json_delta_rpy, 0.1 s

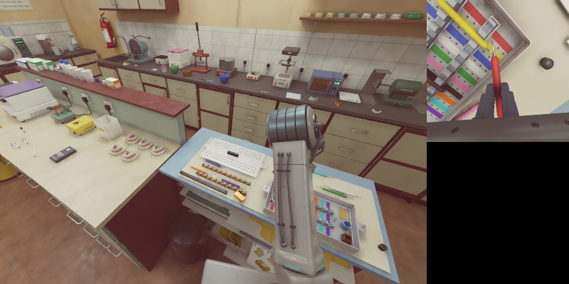R 579 -131 82, 0 0 -100, 84 54 0, 10. Base. Camera 7 166 725, 75 14 -64, 18 -98 0

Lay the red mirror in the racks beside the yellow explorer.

{"arm": {"position": {"x": -16.2, "y": 16.3, "z": -1.4}, "rotation": {"roll": 0.0, "pitch": -0.1, "yaw": 7.6}, "grip": 0.00}}
